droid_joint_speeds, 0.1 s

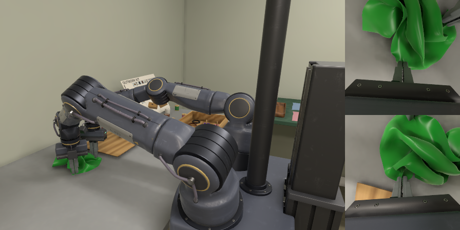R joints -1 84 24 28 -41 76 -95, 678 -92 14, -3 7 -100, 92 39 0, 2. L joints -6 76 14 49 -36 59 -13, 651 46 14, 7 -6 -100, -66 -75 0, 2. Torso joints 529. Base. Camera -67 627 510, 42 -86 -30, -90 -44 1

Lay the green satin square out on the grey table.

[-0.02, -0.19, -0.07, 0.24, 0.04, -0.04, 0.54, 0.97, 0.01, -0.18, -0.04, 0.15, 0.04, 0.04, 0.18, 0.97, 0.001, 0.000, 0.000, 0.00]
